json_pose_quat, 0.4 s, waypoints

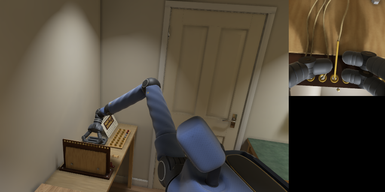R 431 -873 203, 32 68 -66, -91 42 -1, 14, tips 0 -18 159, 15 17 160, -15 18 160. Base. Camera 442 475 1073, -26 -91 -33, -97 25 7
{"arm": {"position": [0.431, -0.873, 0.203], "rotation": [0.349, -0.493, 0.766, 0.221], "gripper": 0.014, "thumb": [0.000, -0.018, 0.159], "index": [0.015, 0.017, 0.160], "middle": [-0.015, 0.018, 0.160]}, "base": [0.000, 0.000, 0.000]}

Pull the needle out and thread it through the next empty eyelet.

{"arm": {"position": [0.418, -0.903, 0.175], "rotation": [0.316, -0.503, 0.779, 0.200]}}
